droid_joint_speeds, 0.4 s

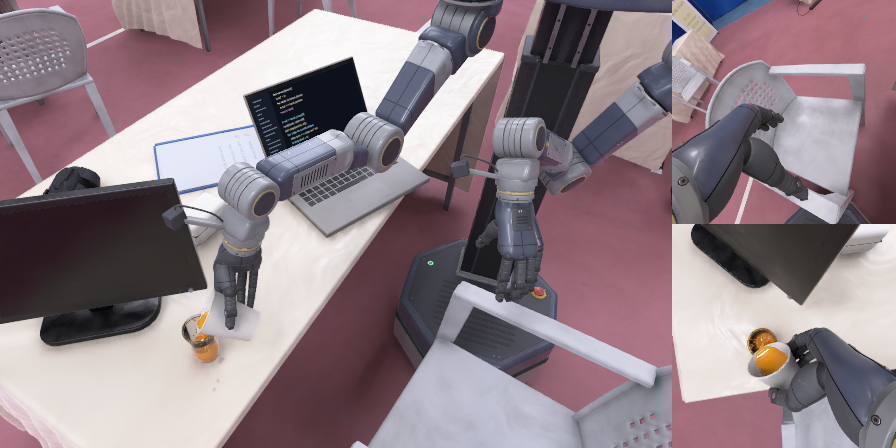R joints 22 67 -1 33 -4 -86 123, 686 -444 119, 64 23 -73, -52 -57 -63, 45, tips 15 18 124, 21 79 125, 4 77 125, -12 74 121, -28 74 109. L joints -71 36 32 96 -48 -102 52, 429 -45 123, -3 -12 -99, -87 -49 9, 96, tips 15 12 123, 21 -106 124, 4 -106 125, -13 -107 122, -28 -104 102. Torso joints 525. Camera 1036 -118 789, -66 -25 -71, -35 94 0

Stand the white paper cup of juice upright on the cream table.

[-0.03, -0.21, -0.14, 0.33, -0.19, 0.11, 0.09, 0.68, 0.000, 0.000, 0.000, 0.000, 0.000, 0.000, 0.000, 0.000, 0.000, 0.000, 0.000, 0.000, 0.000, 0.000, 0.000, 0.00, 0.00, 0.00, 0.00, 0.00, 0.00, 0.00, 0.00, 0.000, 0.000, 0.000, 0.000, 0.000, 0.000, 0.000, 0.000, 0.000, 0.000, 0.000, 0.000, 0.000, 0.000, 0.000, 0.000]
